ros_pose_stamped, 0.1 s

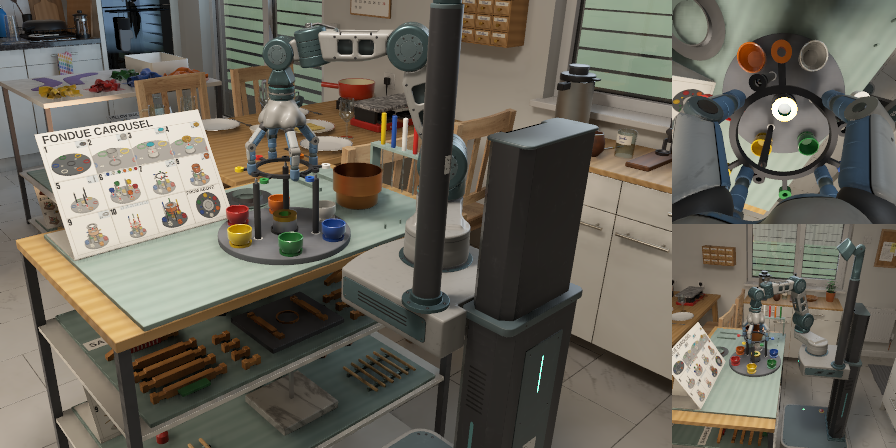R 455 113 199, 0 0 -100, -96 28 0, 135, tips 0 -77 158, 76 0 158, 0 77 158, -77 0 158. Base. Camera -762 990 673, 70 -60 -39, -65 -76 1
pose: {position: {x: 0.4547, y: 0.1125, z: 0.1989}, orientation: {x: 0.599, y: -0.801, z: -0.002, w: 0.001}}
gripper: {position: 0.1347}
thumb: {thumb_x: 0.0000, thumb_y: -0.0769, thumb_z: 0.1576}
index: {index_x: 0.0760, index_y: 0.0000, index_z: 0.1579}
middle: {middle_x: 0.0000, middle_y: 0.0768, middle_z: 0.1579}
ring: {ring_x: -0.0772, ring_y: 0.0000, ring_z: 0.1579}
base: {forward: 0.0000, left: 0.0000, turn_left: 0.000}

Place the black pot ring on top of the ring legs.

pose: {position: {x: 0.4547, y: 0.1126, z: 0.1978}, orientation: {x: 0.599, y: -0.800, z: -0.002, w: 0.001}}
gripper: {position: 0.1202}
thumb: {thumb_x: 0.0000, thumb_y: -0.0602, thumb_z: 0.1596}
index: {index_x: 0.0500, index_y: -0.0010, index_z: 0.1588}
middle: {middle_x: -0.0010, middle_y: 0.0508, middle_z: 0.1589}
ring: {ring_x: -0.0502, ring_y: -0.0010, ring_z: 0.1589}
